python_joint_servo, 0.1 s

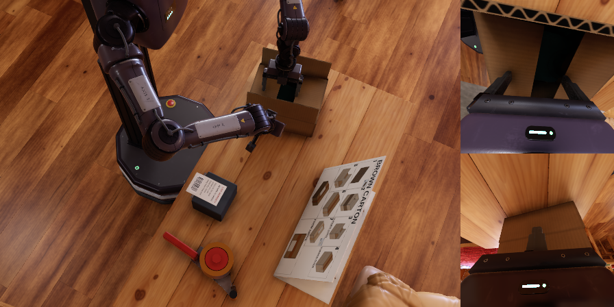R joints 70 42 -96 90 -46 4 50, 497 -79 129, 6 50 -86, -99 11 0, 0. L joints 79 27 -108 88 -59 -6 69, 476 71 112, 2 -15 -99, 98 17 0, 106. Torso joints 843. Base. Camera 665 -877 1624, -16 39 -91, 93 38 0
right.servo_j([1.217, 0.736, -1.684, 1.568, -0.802, 0.072, 0.865])
right.gripper.move(0.000)
left.servo_j([1.385, 0.474, -1.882, 1.534, -1.023, -0.098, 1.212])
left.gripper.move(0.106)
torso.move(0.843)
base.move(0.000, 0.000, 0.000)

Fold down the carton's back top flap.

right.servo_j([1.236, 0.733, -1.684, 1.567, -0.822, 0.082, 0.849])
left.servo_j([1.381, 0.474, -1.887, 1.535, -1.022, -0.103, 1.212])
